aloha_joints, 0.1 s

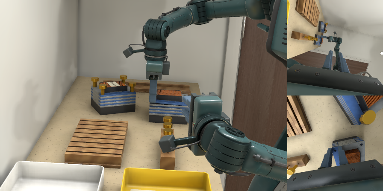R joints 67 58 -79 114 75 -86 65, 405 -248 81, 1 1 -100, -18 -98 -1, 19. L joints 7 40 3 100 128 -81 17, 410 212 219, 9 -100 1, 1 1 100, 17. Torso joints 426. Base. Camera 646 1118 553, -15 -94 -32, -99 14 5
[0.121, 0.692, 0.053, 1.745, 2.240, -1.408, 0.304, 0.15, 1.161, 1.019, -1.384, 1.989, 1.309, -1.498, 1.139, 0.18, 0.426, 0.000, 0.000, 0.000]

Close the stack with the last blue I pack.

[0.121, 0.692, 0.053, 1.746, 2.240, -1.408, 0.304, 0.15, 1.161, 1.020, -1.384, 1.988, 1.309, -1.498, 1.138, 0.09, 0.426, 0.000, 0.000, 0.000]
